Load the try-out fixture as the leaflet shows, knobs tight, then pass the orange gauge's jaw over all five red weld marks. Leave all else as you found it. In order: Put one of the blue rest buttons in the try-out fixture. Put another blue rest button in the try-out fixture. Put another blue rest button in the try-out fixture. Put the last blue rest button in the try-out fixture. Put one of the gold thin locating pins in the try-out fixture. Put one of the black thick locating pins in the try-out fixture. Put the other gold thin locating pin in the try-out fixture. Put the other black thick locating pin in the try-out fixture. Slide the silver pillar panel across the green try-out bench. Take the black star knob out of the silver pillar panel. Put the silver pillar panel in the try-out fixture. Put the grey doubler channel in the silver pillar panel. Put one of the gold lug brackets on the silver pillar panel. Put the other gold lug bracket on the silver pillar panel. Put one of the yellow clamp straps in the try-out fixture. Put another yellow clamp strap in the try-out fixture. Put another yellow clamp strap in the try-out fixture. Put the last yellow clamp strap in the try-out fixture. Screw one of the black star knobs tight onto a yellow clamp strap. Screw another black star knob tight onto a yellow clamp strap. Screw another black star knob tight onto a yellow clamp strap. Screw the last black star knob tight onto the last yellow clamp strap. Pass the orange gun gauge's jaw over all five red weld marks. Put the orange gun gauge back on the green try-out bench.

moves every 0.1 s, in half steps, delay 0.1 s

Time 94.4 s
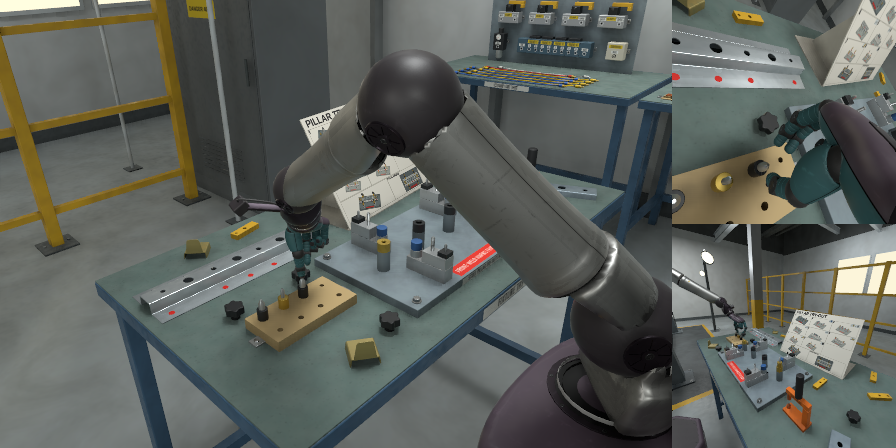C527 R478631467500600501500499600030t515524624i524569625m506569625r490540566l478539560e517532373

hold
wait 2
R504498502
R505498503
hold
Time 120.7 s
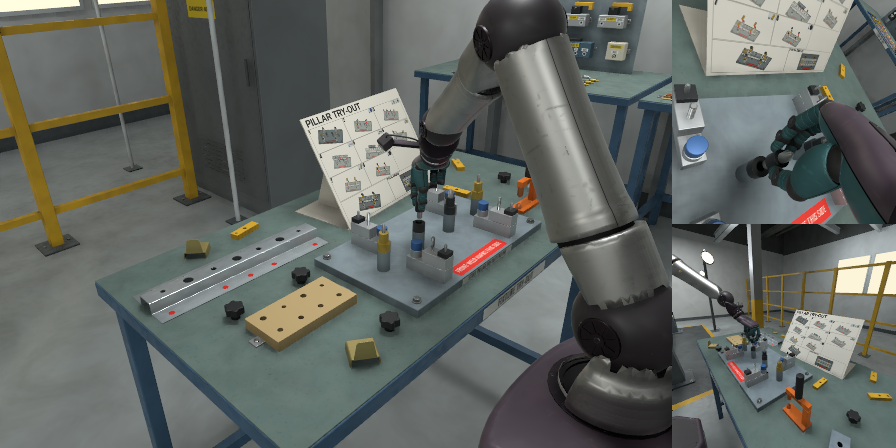C527 R542622511499600501501499600013t515532624i524560625m506560625r490543556l478541551e552521410

R499524497502500501500
R501522498
R501524498
R501522498
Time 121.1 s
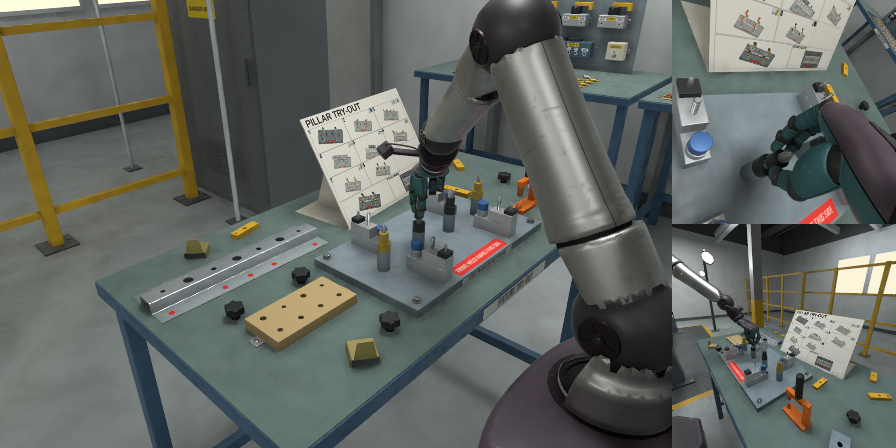C527 R542625511499600502500498600013t514532624i524560625m506560625r490543556l478541551e552523411

R501520498t503515496i498490497
hold
hold
R501502498
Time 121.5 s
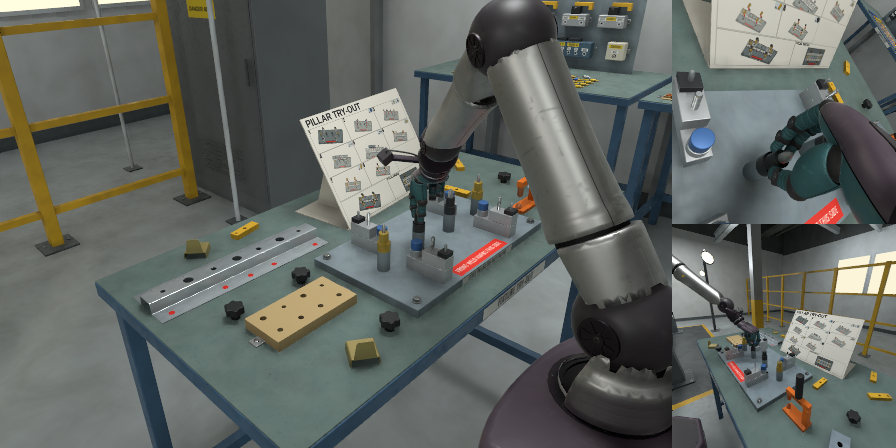C527 R542628511499600502501498600013t515532624i525560626m506559625r490543556l478541551e551523412

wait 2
R501500498t501508498i499495499m500497499
R501494498t500501500i500501500m500499500
R499476497t500498500i500502500m500502500
R495456497t500496500i500504500m500504500
R485438499500496500500t500492499i500509499m500509499r500499502l500499501
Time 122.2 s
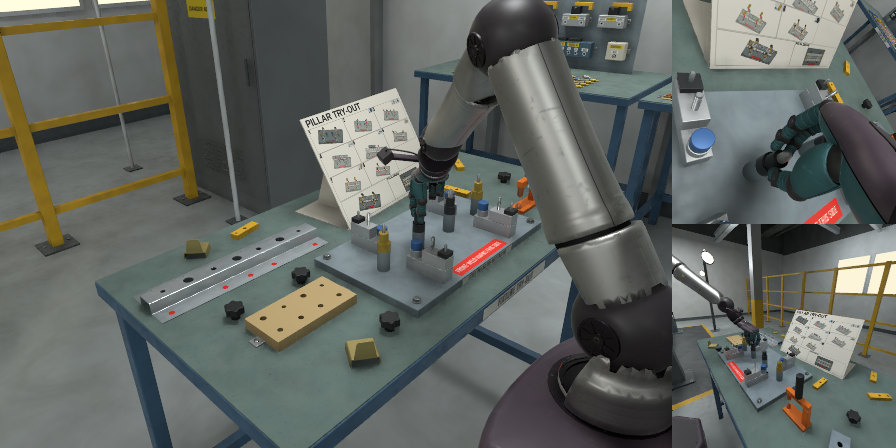C527 R541625511499600502501498600018t514529625i525562626m507562625r490543556l478541551e552523411

R471434495500494500500i499508500m500509500r500497503l501497503
R452442496500488500500t500497500i499505500m500505500r500498506l500498505
R434454496500486500500t501496500i499505500m500505500r500499504
R414472494500482500500t501485500i500516499m500516500l500500502
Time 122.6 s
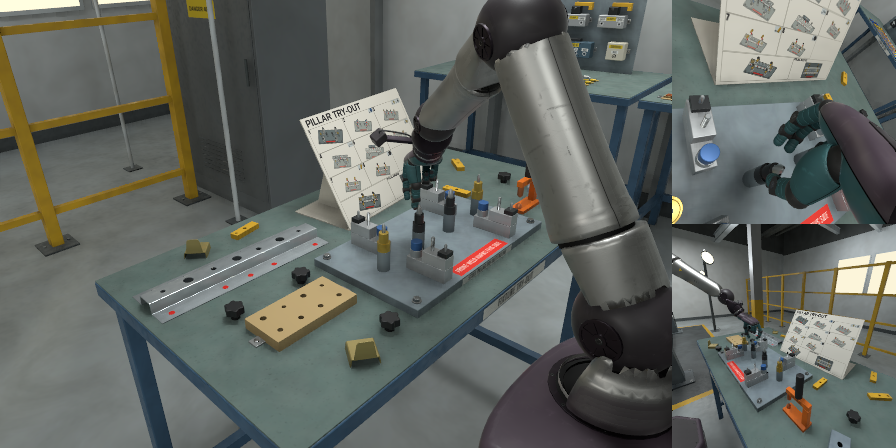C527 R535616511499600502496498600033t515523624i524571626m507570625r490540561l478539555e552520407

R397486491500478500500t500485500i500516500m500516500r500500502l501500502
R378504490500474500500
R364518489500470500500r500500502l501500502
R351530489500468500500t500498500r500500502l500500502
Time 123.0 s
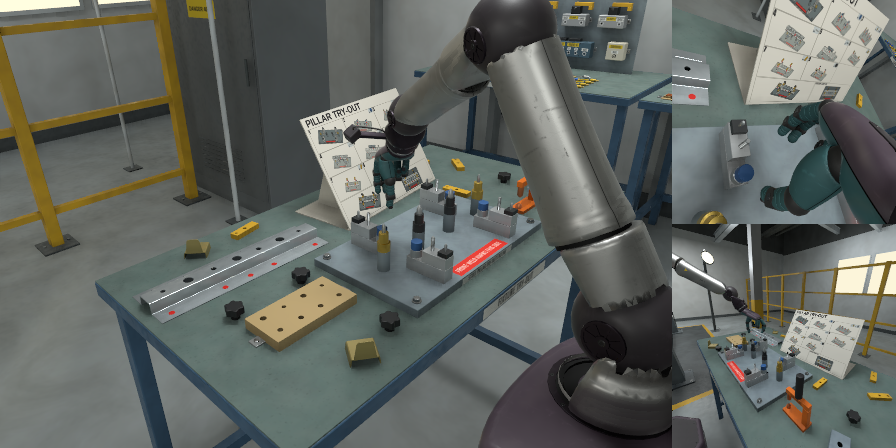C527 R517616510499600501483498598063t515508624i524586626m507586625r490540563l479539558e548522408

R345538488500466500500r500500502
R340542487500464500500r500500502
R340544487500464500500l500500501
R339544489500464500500
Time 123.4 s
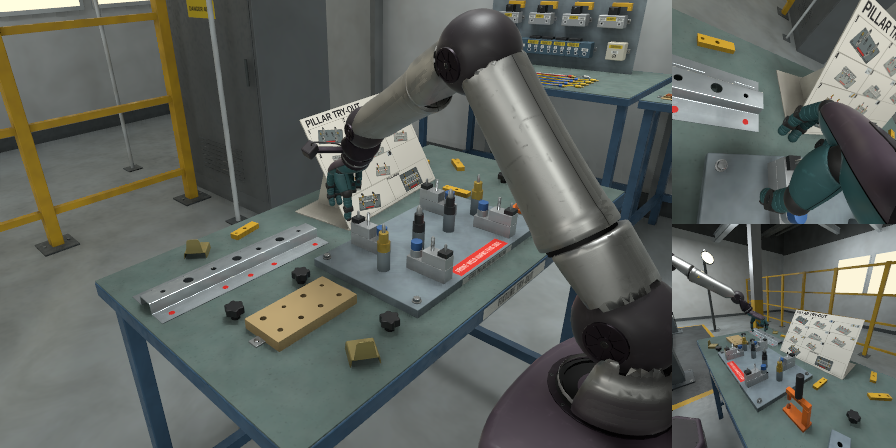C527 R492622508499600501464499593064t515507624i524586626m507586625r490540566l478539559e540529412

R339544489500466500500
R338544488500466500500
R339544486500466500500
R340542487500464500500
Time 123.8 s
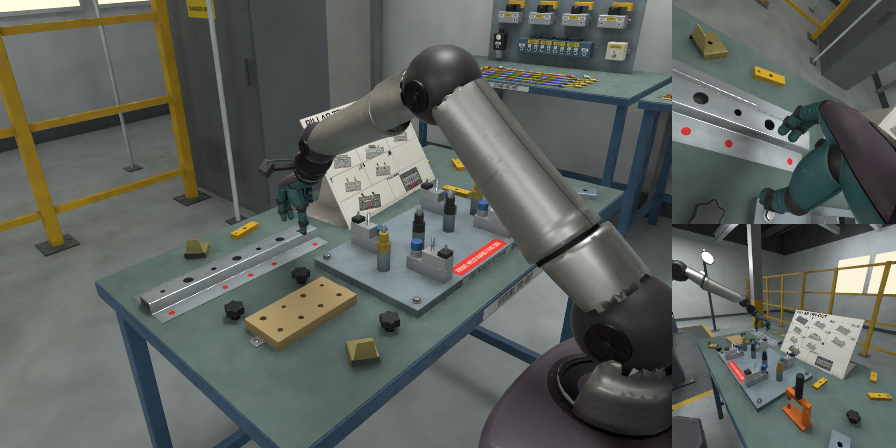C527 R467629506500600500448500585064t515507624i524586626m507586625r490540566l478539560e530541418

R345542488499466502500
R364536489499470502500
R390530492499476502500
R430518494
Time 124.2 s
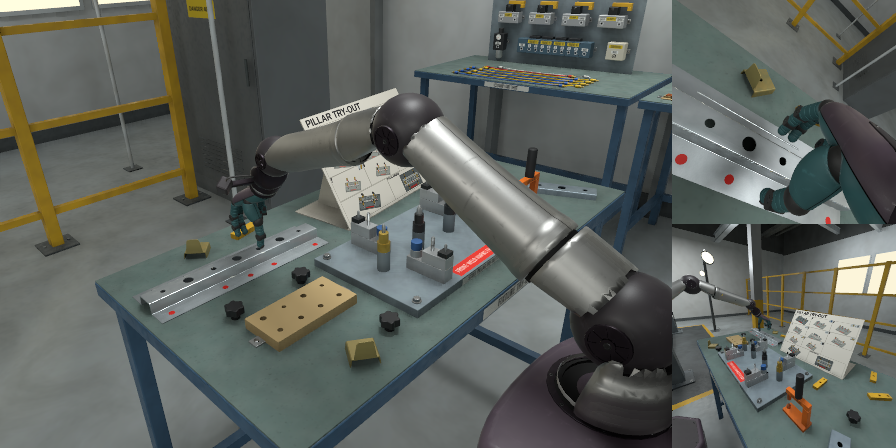C527 R444635505501600500434501575064t515507624i524586626m507586625r490540566l478539560e522557424

hold
R490502497502496501500
hold
hold
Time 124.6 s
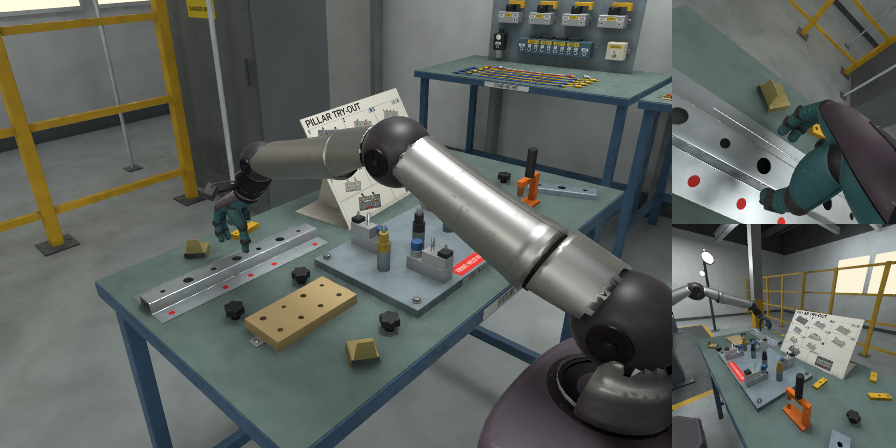C527 R439637504500600500431500572064t515507624i524586626m507586625r490540566l478539560e520561425

R502498501
hold
hold
R503522499t500504500i500496500m500497500
R504546497t501507500i500498500l501500499
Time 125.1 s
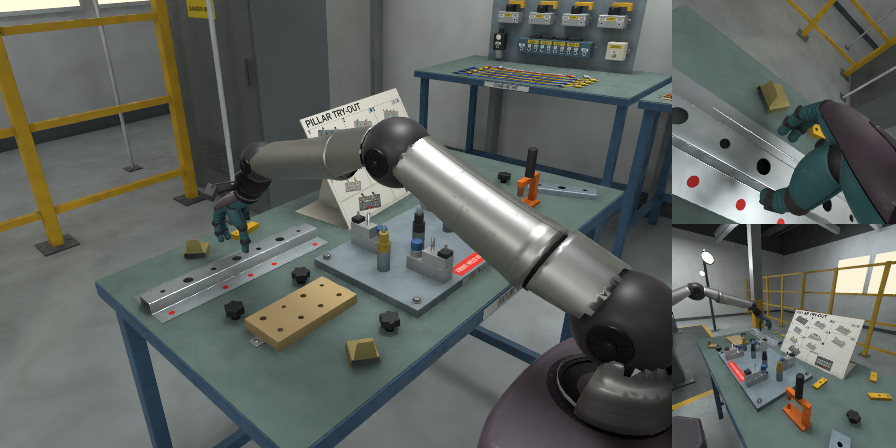C527 R439637504500600500431500572064t515507624i524586626m507586625r490540566l478539560e520562425

R504566497t500503500i500497500l501500500
R503568499t500507500i500497500m500497500r500500499l500500499
R503552499t500504500i500496500m500496500r499500500l500500501
R503530499t500504500i500495500m500495500r500500501
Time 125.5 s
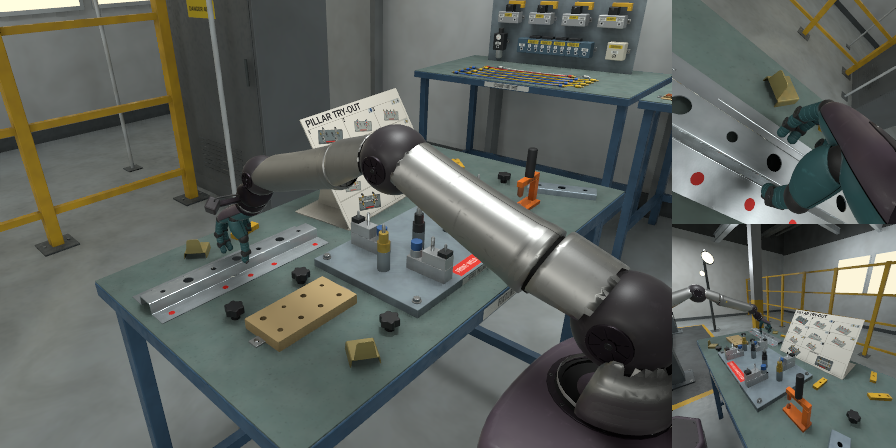C527 R439646504500600500431500572053t515514624i524582626m507582625r490540566l479539559e519566426

R503514499t500503500i500495500m500495500r500500501
Rt500503500i500495500m500495500
R503500499t500504500i500494500m500495500
Rt500499500i500494500m500495500l500500499
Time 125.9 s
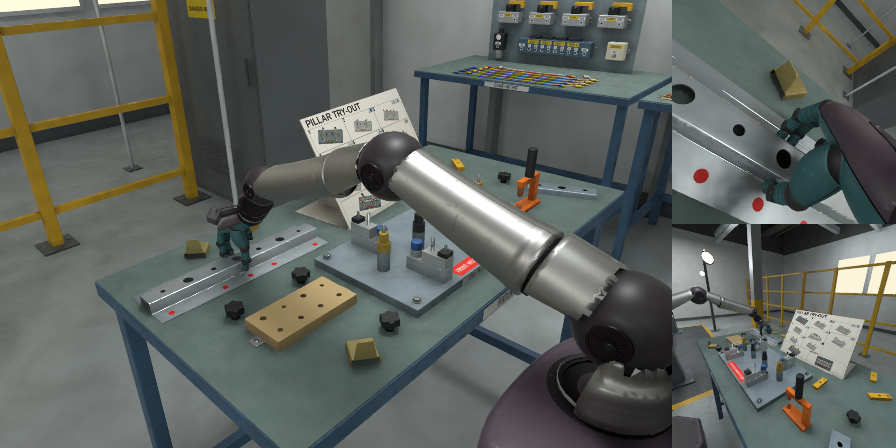C527 R439649504500600500431500572044t515517624i524576626m507576625r490540566l479539560e519567426

Rt500506499i500496499m500497499r500500499
Rt501519497i499492498m499493498r500500497l500500498
Rt502530492i498487497m499488496l501500497
Rt503531492i498485497m499486496r500500497
Rt503531491i498483496m500484495r500500497l501501497
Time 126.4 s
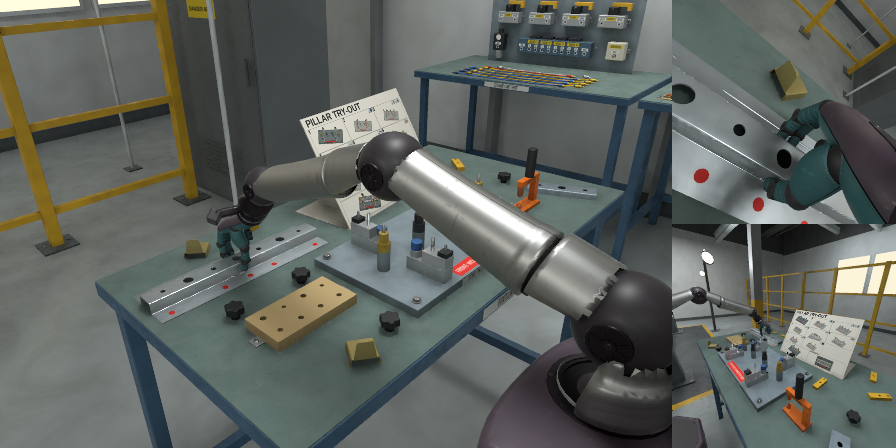C527 R439649504500600500431500572040t515519624i523575625m506575625r490540563l479539557e519567426

Rr500500497
Rr500500497l501501498
Rr500500497l500500498
hold
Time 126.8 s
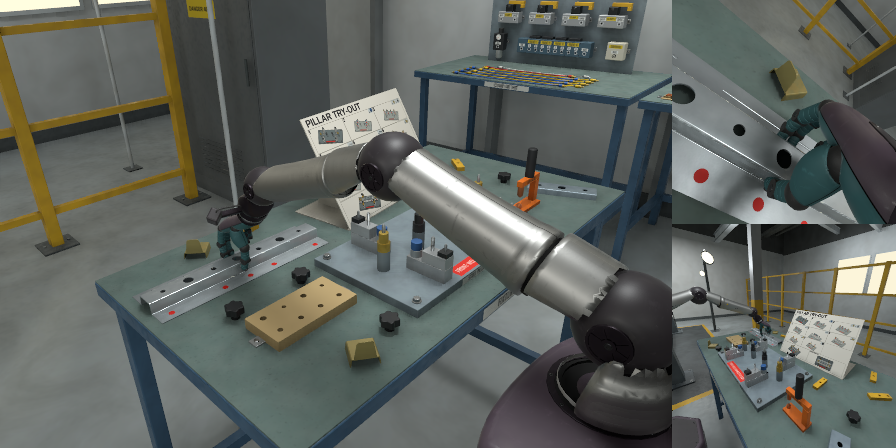C527 R439649504500600500431500572040t515519624i523574625m507574625r490540559l479540554e519567426

Rr500501497l500500498
hold
R504498500
Rr500501499l500501499
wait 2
R504494500r499501499l500501499
